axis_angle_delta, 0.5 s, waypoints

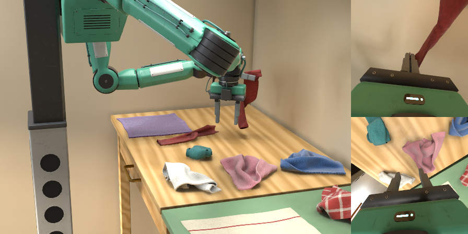R 453 -223 329, -2 -2 -100, 87 -50 -1, 51. L 666 70 394, 90 -41 -17, 38 91 -18, 2. Base. Camera -136 -1748 846, 25 92 -30, 97 -26 0

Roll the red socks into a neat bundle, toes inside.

right position: 0.0 0.0 0.0
left position: 0.0 0.0 0.0; rotation: -0.87 0.49 -0.03 0.1; gripper: 0.0
base: 0.0 0.0 0.0
